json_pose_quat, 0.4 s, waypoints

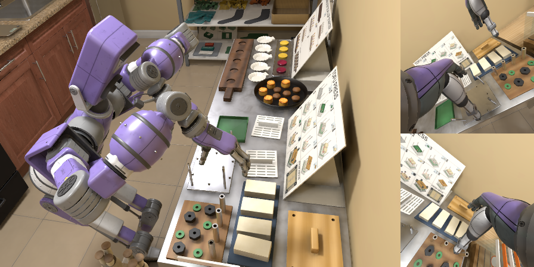R 561 -187 272, 0 0 -100, 100 0 0, 96, tips 15 -12 123, 21 106 124, 4 106 125, -13 107 122. L 419 -41 236, 0 0 -100, -100 0 0, 96, tips 15 12 123, 21 -106 124, 4 -106 125, -13 -107 122. Base. Camera 708 -814 936, -23 72 -65, 97 22 -10
{"right": {"position": [0.561, -0.187, 0.272], "rotation": [0.002, -0.707, -0.707, 0.001], "gripper": 0.096, "thumb": [0.015, -0.012, 0.123], "index": [0.021, 0.106, 0.124], "middle": [0.004, 0.106, 0.125], "ring": [-0.013, 0.107, 0.122]}, "left": {"position": [0.419, -0.041, 0.236], "rotation": [0.000, 0.707, -0.707, 0.000], "gripper": 0.096, "thumb": [0.015, 0.012, 0.123], "index": [0.021, -0.106, 0.124], "middle": [0.004, -0.106, 0.125], "ring": [-0.013, -0.107, 0.122]}, "base": [0.000, 0.000, 0.000]}

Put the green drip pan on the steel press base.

{"right": {"position": [0.560, -0.186, 0.272]}, "left": {"position": [0.418, -0.041, 0.236]}, "base": [0.007, -0.042, -0.005]}
